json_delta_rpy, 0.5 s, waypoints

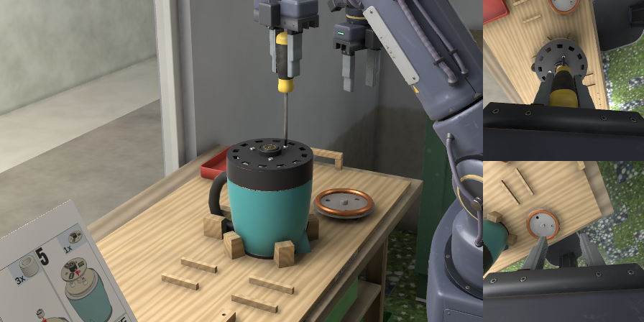R 426 -289 253, 0 0 -100, -43 -90 0, 50. L 470 -37 340, 0 -3 -100, -92 40 -1, 29. Base. Camera -36 1041 652, 45 -81 -38, -88 -48 -2

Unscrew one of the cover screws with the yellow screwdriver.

{"right": {"position": {"x": 0.5, "y": -0.2, "z": 0.0}}, "left": {"position": {"x": -0.9, "y": 0.2, "z": -4.6}, "rotation": {"roll": 0.6, "pitch": 0.1, "yaw": 67.9}, "grip": 0.00}}
